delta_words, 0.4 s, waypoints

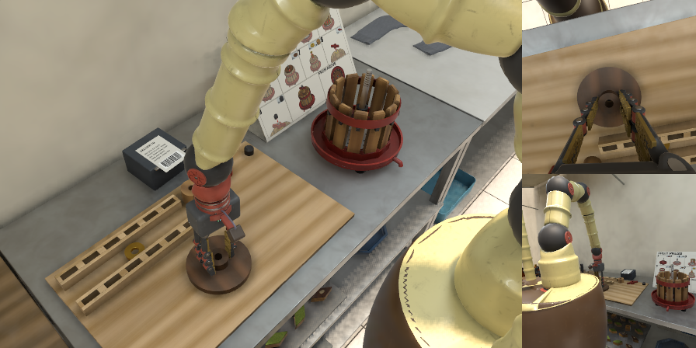R -81 831 554, 0 100 0, -80 0 -60, 42. Base. Camera 884, 1 72 69, 100 -1 0

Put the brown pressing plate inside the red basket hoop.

R up 7 close 8 B500500500
